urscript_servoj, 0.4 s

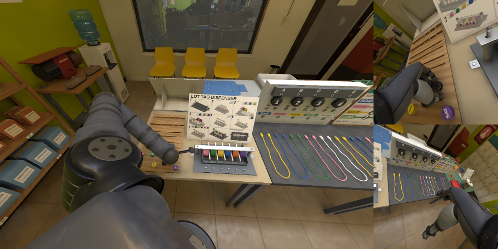R joints 110 54 -73 103 -99 95 -133, 532 -255 505, 0 0 -100, 100 0 0, 96, tips 15 -12 123, 21 106 124, 4 106 125, -13 107 122, -28 104 102. L joints 56 74 -114 128 15 -85 142, 311 386 23, 0 0 -100, -49 -87 0, 21, tips 15 -22 125, 15 -72 126, 6 -44 75, -10 -40 66, -21 -39 60. Torso joints 768. Base. Head 46 45. Camera 106 58 681, 49 50 -71, 72 -70 0
servoj([1.9207, 0.9511, -1.2756, 1.8023, -1.7243, 1.6602, -2.3215]) # right
rq_move(0) # right
set_thumb([0.015, -0.012, 0.123]) # right
set_index([0.021, 0.106, 0.124]) # right
set_middle([0.004, 0.106, 0.125]) # right
set_ring([-0.013, 0.107, 0.122]) # right
set_little([-0.028, 0.104, 0.102]) # right
servoj([0.9819, 1.2853, -1.9813, 2.2378, 0.2551, -1.4774, 2.4783]) # left
rq_move(199) # left
set_thumb([0.015, -0.022, 0.125]) # left
set_index([0.015, -0.072, 0.126]) # left
set_middle([0.006, -0.044, 0.075]) # left
set_ring([-0.010, -0.040, 0.066]) # left
set_little([-0.021, -0.039, 0.060]) # left
set_torso([0.768])
set_base([0.000, 0.000, 0.0000])
set_head([0.8017, 0.7938])

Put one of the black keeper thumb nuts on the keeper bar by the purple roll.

servoj([0.9798, 1.2827, -1.9817, 2.2372, 0.2550, -1.4785, 2.4808]) # left
rq_move(255) # left
set_thumb([0.016, -0.034, 0.123]) # left
set_index([0.017, -0.060, 0.123]) # left
set_middle([0.006, -0.044, 0.072]) # left
set_ring([-0.010, -0.040, 0.063]) # left
set_little([-0.020, -0.039, 0.057]) # left
set_base([0.000, 0.000, 0.0001])
set_head([0.7994, 0.7936])
